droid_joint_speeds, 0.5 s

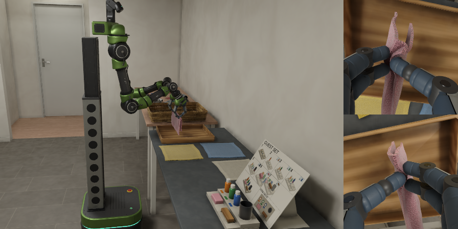R joints -18 5 110 -15 -77 -158, 528 -104 1001, 0 0 -100, -100 9 0, 0, tips 0 -3 142, 12 11 145, -12 11 144. L joints -20 5 110 -16 -77 -157, 527 95 1003, 0 0 -100, 100 9 0, 0, tips 0 -4 141, 12 -21 146, -12 -20 146. Torso joints 748. Base. Camera 67 -2196 1632, 18 94 -28, 98 -18 3

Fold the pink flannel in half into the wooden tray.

[0.03, 0.13, -0.19, 0.00, 0.09, -0.01, 1.00, 0.000, 0.000, 0.000, 0.000, 0.000, 0.000, 0.000, 0.000, 0.000, 0.06, 0.13, -0.18, 0.02, 0.10, -0.03, 1.00, 0.000, 0.000, 0.000, 0.000, 0.000, 0.000, 0.000, 0.000, 0.000, 0.000, 0.000, 0.000, 0.000]
